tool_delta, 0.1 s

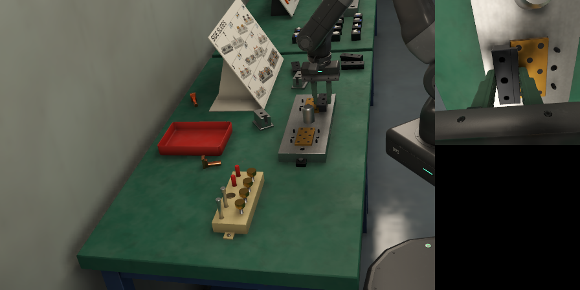R 210 778 1513, 0 100 0, -96 1 27, 30. Base. Camera 830, -8 51 86, 99 15 0

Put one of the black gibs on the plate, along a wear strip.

R500500501500500500470
